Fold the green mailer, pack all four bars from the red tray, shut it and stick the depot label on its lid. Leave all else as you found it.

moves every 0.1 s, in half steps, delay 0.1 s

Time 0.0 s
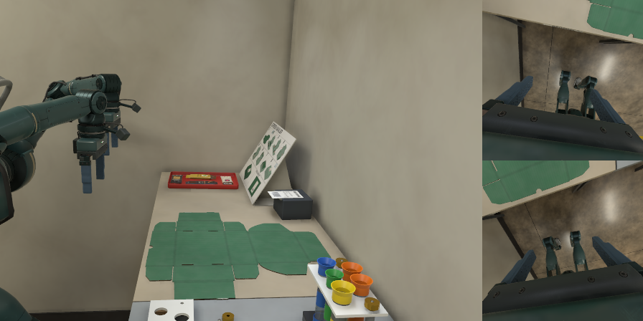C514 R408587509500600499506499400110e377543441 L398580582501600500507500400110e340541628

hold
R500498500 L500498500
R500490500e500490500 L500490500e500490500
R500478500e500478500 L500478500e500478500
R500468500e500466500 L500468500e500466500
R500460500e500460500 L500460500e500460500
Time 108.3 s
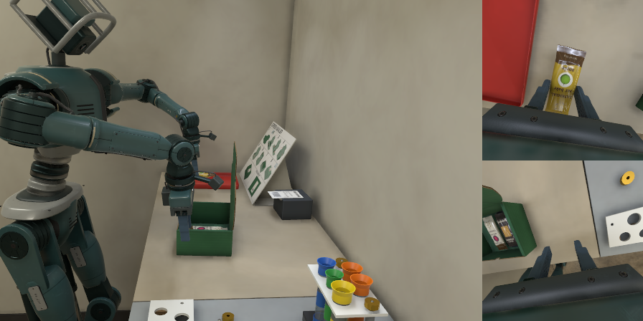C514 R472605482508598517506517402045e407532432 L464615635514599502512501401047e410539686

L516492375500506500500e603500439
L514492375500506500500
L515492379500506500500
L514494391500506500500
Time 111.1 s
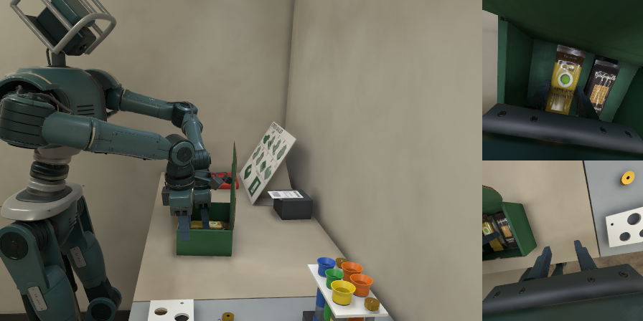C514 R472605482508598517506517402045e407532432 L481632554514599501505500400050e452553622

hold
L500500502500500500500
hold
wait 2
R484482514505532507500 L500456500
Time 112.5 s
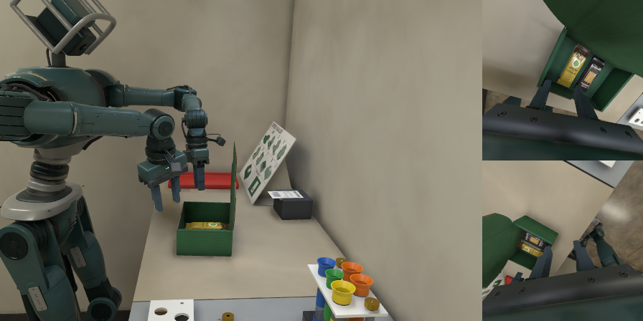C514 R459591493507596526427522435042e399528429 L471600567507599487540485410041e446540650

L453442562476448515500
L469464540485466510500
hold
hold
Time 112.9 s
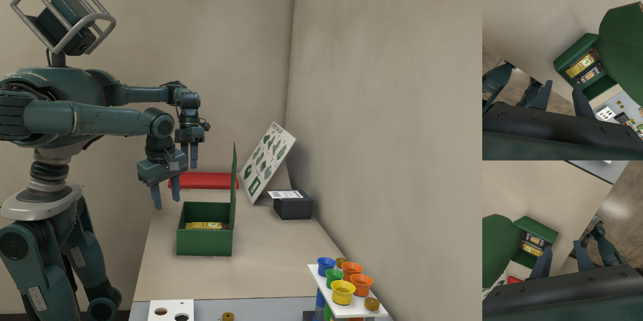C514 R459591493506596526427522435042e399528429 L463590577505596474566477429040e438539663

L502502498500500502500
hold
hold
B500500501
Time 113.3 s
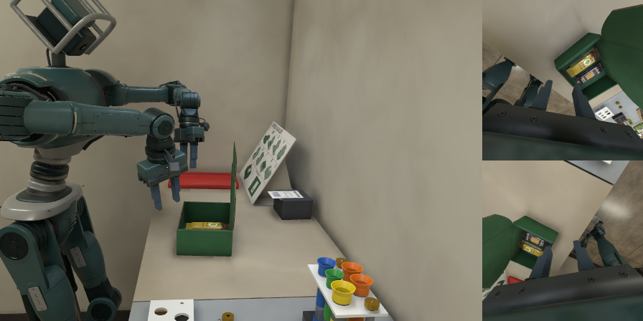C514 R459591493506596526427522435042e399528429 L463590577504596474567478429040e438539663

B502500511
B505501525
B507501536
B506501534
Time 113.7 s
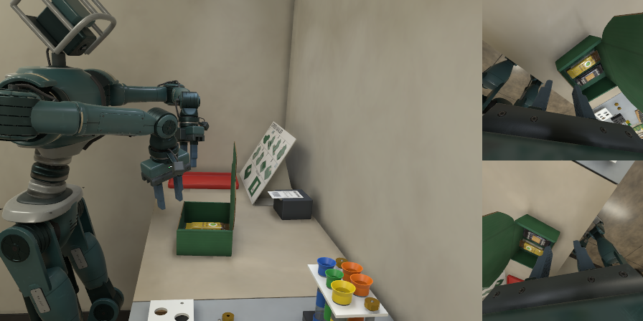C514 R463591497505596526430522432042e409528432 L463590582506597475570478432040e433539668

B503501520
hold
hold
hold
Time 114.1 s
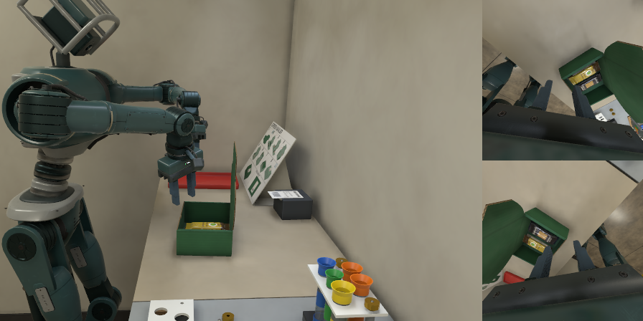C514 R467591503504596526434522428042e414528434 L463590588507596475573478436040e430539670

hold
hold
hold
R530486505506526512494 L532486495492474512496
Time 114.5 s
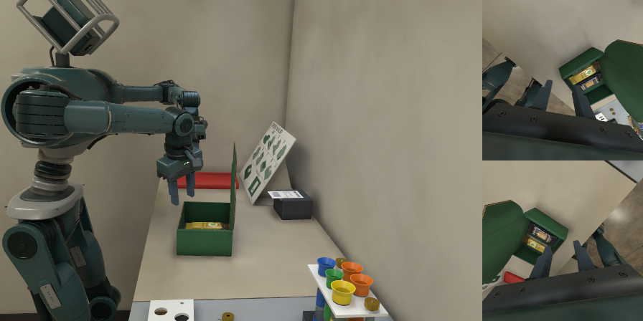C514 R467591503504596526434522429042e414528434 L463590587507597475573478435040e430539670

R560470510513554524490 L564472490485446522492
R576464514517568529500 L580464490481434529500
R576464514517568529496 L580466490483434529496
R574466514515568530500 L578466488483434529500
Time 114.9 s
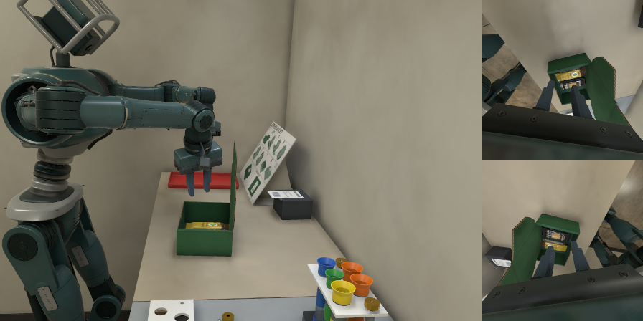C514 R481584506499594535407512465028e422526439 L478584585502594465596488474028e434539666

R576470514515562528500e543482537 L580472488483438527500
R580488514510540516500 L584490489488460516500
R580504512504516506500 L582506491494484506500
R554512508 L556510494
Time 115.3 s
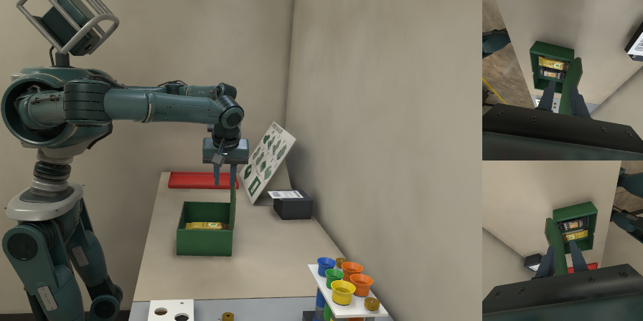C514 R495581508498591542400500495028e430524446 L493581583501591458600501504028e438538660

R528506503 L528506497500500498500
hold
hold
R500502500
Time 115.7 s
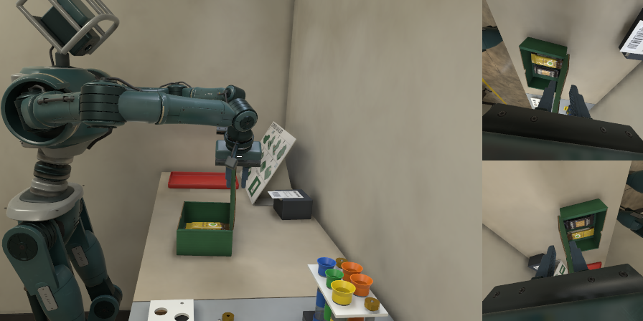C514 R501582509498590542400500495028e435525451 L498582583502591458600500505028e441539656

hold
R498506502500502500492 L500506498500498500492
R494532516500508500500 L500534484500492500500
R491562528500516500482 L497564470500486500482
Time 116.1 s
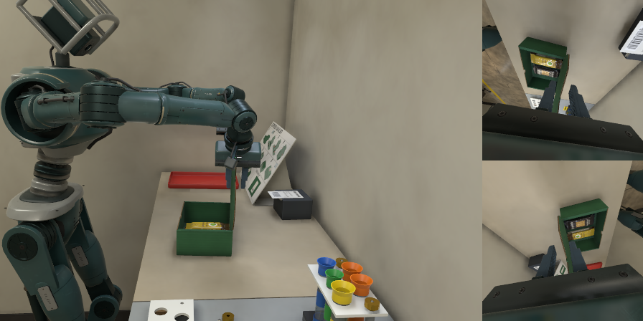C514 R500584510499590543400500498020e435526451 L498585582503591458600500507020e441540655

R491570530500522500500 L497572466500478500500
R493558526500530500489 L497558472500468500489
R493532518500552498500 L493534482500448500500
R488518512500574500500e477474483 L486520488500428502500e492484514
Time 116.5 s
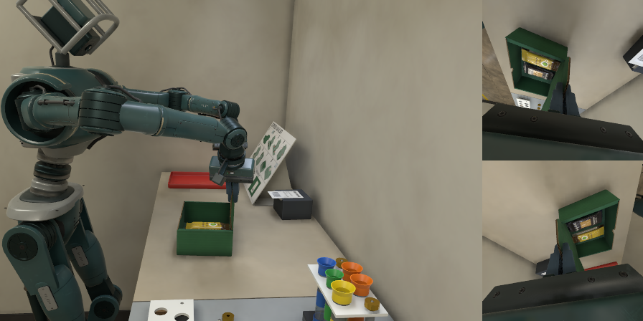C514 R499594515507590542401500516003e435528450 L498594577512590459597499525003e441544654

R488518514500582502500e484466490 L488520486500418504500e500482506
R492518516500580502500e494462504 L488520484500420506500e506506490
R492518516500578502500e504472514 L488520484500424506500e507540478
R494518516500578504500e514494516 L490520484500424508500e515550464
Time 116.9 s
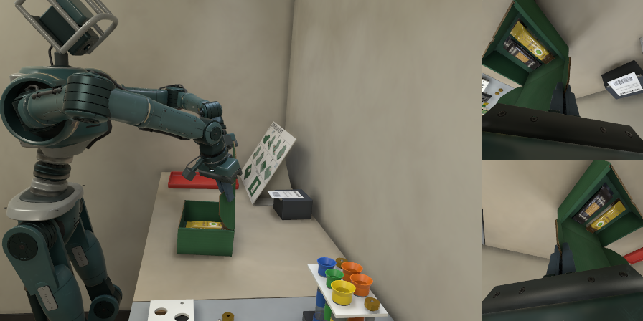C514 R496594516532590530431501572002e431520447 L496594575536589473562498578002e440544656

R496518516500578504500e525520517 L492520484500422508500e523536451
R498518514500580504500e533538523 L494520484500420508500e526518443
R500518514500586504500e543534539 L494522484500414508500
R500516514500586506514e550520553 L496520484500416508514
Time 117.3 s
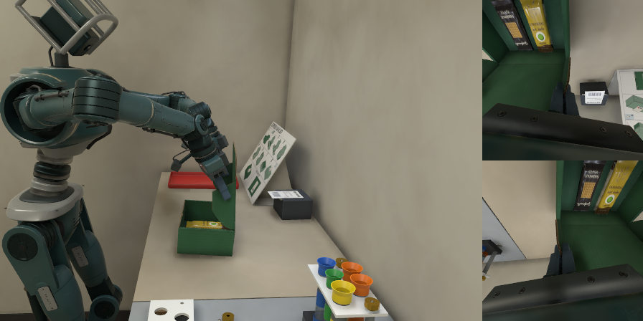C514 R495594519543590512474500597002e433523449 L495594573545589493517499599002e444548649

R498502504498540506500 L490506492500462508500
R492486492498482504527 L486484502500520506525
R481446479500438502500 L479446519498560502500
R469426471500420502500 L469426529498580502500
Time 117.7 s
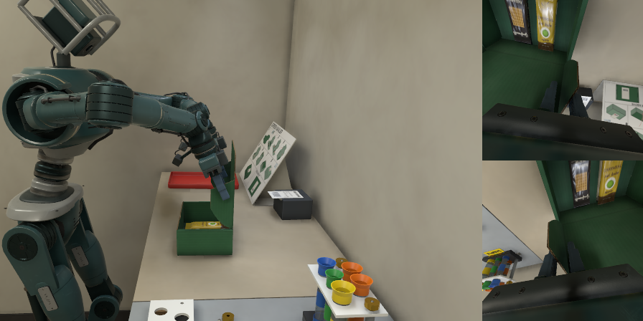C514 R493590518541591508481500598030e434525449 L492591573543590496509500600030e445546646

R483438459502420496506 L479438541498580496506
R506476446508430490500 L502474554494570488500
R522504435512440486506 L516502564490560484506
R526512431512444484500 L520510567487556482500
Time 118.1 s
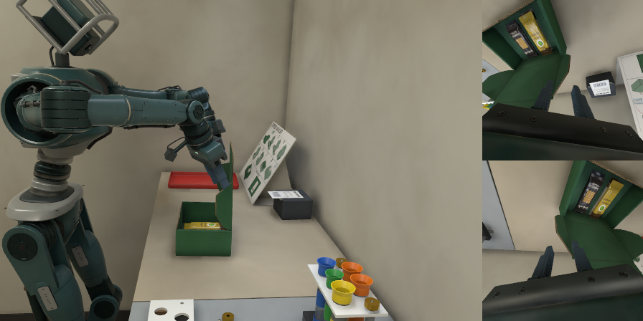C514 R493583508537587533436498577042e419529437 L491583583540587471557501582042e434545665

R524520447512440484508 L522520553488560484508
R523540473512432488500 L523538527488566488500
R524558493512426492500e535554519 L526554507488572490500e490524504
R519556521510420496500e561566538 L523554479488578492500e521542467
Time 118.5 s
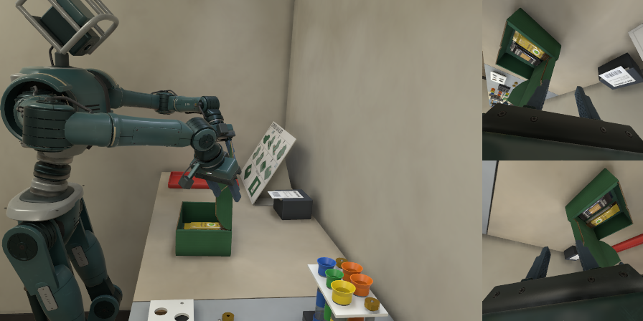C514 R498590501523580555408499540050e418537436 L495591591528580447588501548050e426550672

R508546556510414498500 L514542448490584494500e550546432
R498528576508432498500 L502528426492568496500e556536422
R490512576504466498500 L496510424496536498497e540512441
R484500571 L490502426e527502459
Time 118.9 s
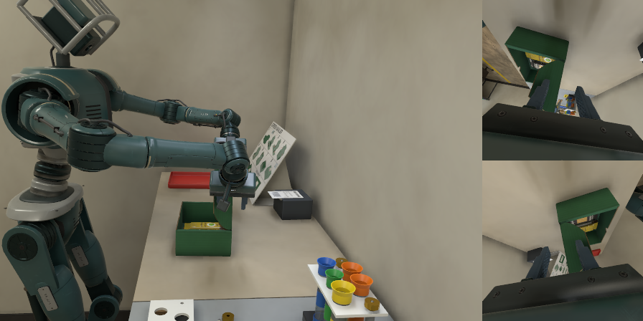C514 R498596514497576564400499496050e432545446 L497597578502576435600501505050e436557659

R484500571500500498487 L490498428
R494500562 L496500438500498498490
R502500552500500500478 L504500450500498500476
R507500536 L511500466
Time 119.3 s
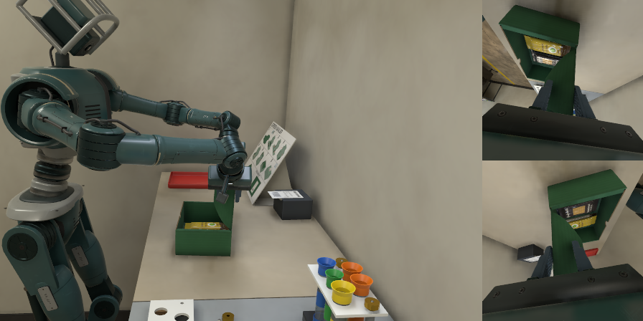C514 R496596525497577564400500495033e434545449 L496597567503577436600500505035e439557654

R513500520500500500480 L513500482500500500479
R512500508 L512500494
R510500502500502498492 L508500500500500498492
L506500500500500498495
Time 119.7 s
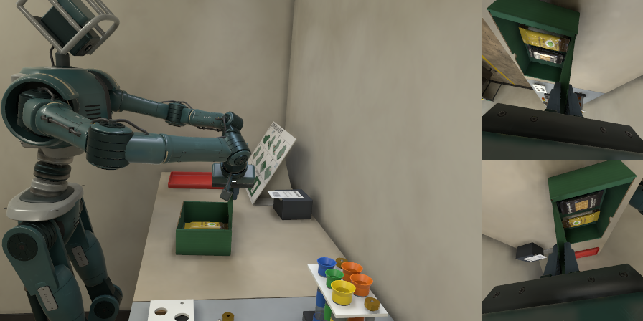C514 R498596529496577564400500495008e437545452 L498597563502577436600500504009e441557649

hold
R502500500500500500500
L500500500
hold
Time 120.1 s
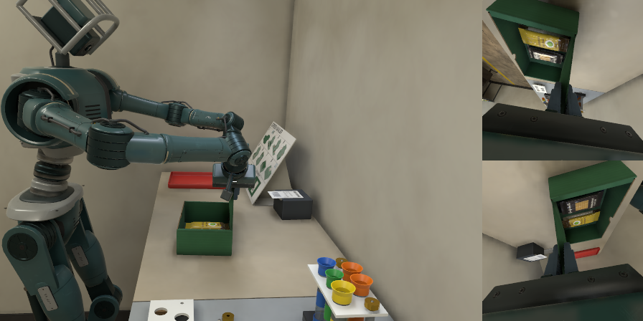C514 R498596529497577564400500495008e437545452 L498597563503577436600500504008e442557649

hold
hold
hold
hold
hold
hold
hold
hold
R500500500
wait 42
L502500498
hold
hold
R500500502500500500508
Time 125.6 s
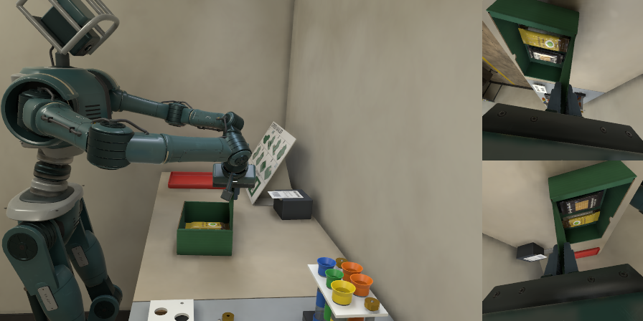C514 R498596529497577564400500495008e437545452 L498597563503577436600500503008e442557649

R498498500
R496494498500502500520
R496480486
R497466470500500500516
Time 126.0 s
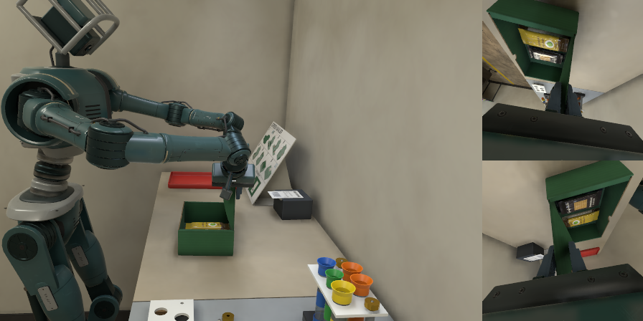C514 R498595528497577564400500496030e437545451 L499597563503577436600500504008e442557649

R503446454
R508432446500500500511 L498502500
R526416447488500498500 L498504500
R547410459474500499507 L498508500
